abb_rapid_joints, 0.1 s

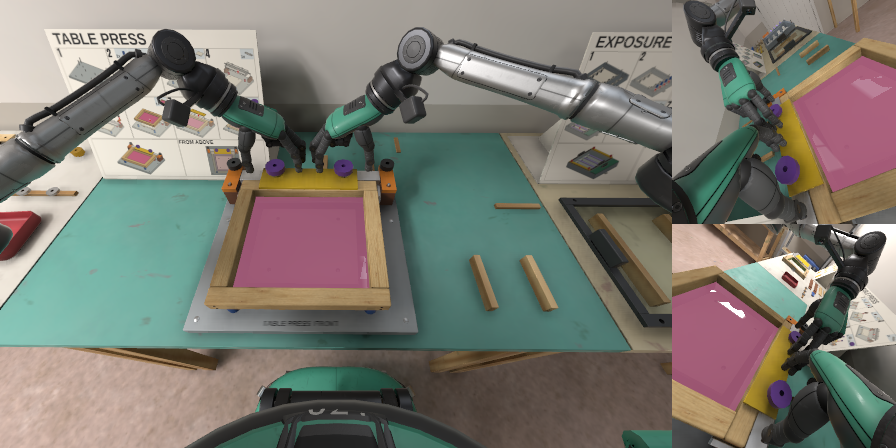R joints 93 34 -86 86 109 -61 -41, 529 -16 101, 0 0 -100, 5 100 0, 83, tips 15 -2 124, 24 96 125, 7 96 126, -10 40 65, -21 39 58. L joints 73 45 -59 90 98 -75 -46, 529 127 99, 0 0 -100, -11 99 0, 83, tips 15 2 124, 24 -96 126, 6 -96 126, -10 -40 65, -22 -39 58. Torso joints 223. Base. Head 0 46. Camera 143 0 442, 57 0 -82, 0 -100 0
T_ROB_R: MoveAbsJ [93.0,33.8,-85.9,85.6,108.7,-61.3,-41.4], vmax, fine, tool0;
T_ROB_R: g_MoveTo 83.4;
T_ROB_R: Set_thumb [14.6,-2.2,124.3];
T_ROB_R: Set_index [23.8,96.1,125.5];
T_ROB_R: Set_middle [6.5,96.2,125.8];
T_ROB_R: Set_ring [-9.9,40.3,65.2];
T_ROB_R: Set_little [-21.2,38.7,58.2];
T_ROB_L: MoveAbsJ [73.2,45.2,-59.2,90.4,98.1,-75.4,-45.7], vmax, fine, tool0;
T_ROB_L: g_MoveTo 83.1;
T_ROB_L: Set_thumb [14.9,2.1,124.4];
T_ROB_L: Set_index [24.0,-96.1,125.5];
T_ROB_L: Set_middle [6.3,-95.7,125.5];
T_ROB_L: Set_ring [-9.8,-40.0,65.0];
T_ROB_L: Set_little [-21.7,-39.1,58.4];
Set_torso [222.6];
Set_base [0.0,0.0,0.0];
Set_head [0.1,46.3];

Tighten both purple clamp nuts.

T_ROB_R: g_MoveTo 83.9;
T_ROB_R: Set_thumb [14.7,-2.5,124.3];
T_ROB_R: Set_index [24.0,96.4,125.5];
T_ROB_R: Set_middle [6.5,97.3,125.7];
T_ROB_R: Set_ring [-10.0,40.8,65.4];
T_ROB_R: Set_little [-21.1,38.8,59.4];
T_ROB_L: g_MoveTo 83.5;
T_ROB_L: Set_thumb [15.0,2.3,124.4];
T_ROB_L: Set_middle [6.4,-96.1,125.5];
T_ROB_L: Set_ring [-9.8,-39.9,66.2];
T_ROB_L: Set_little [-21.6,-38.8,58.8];
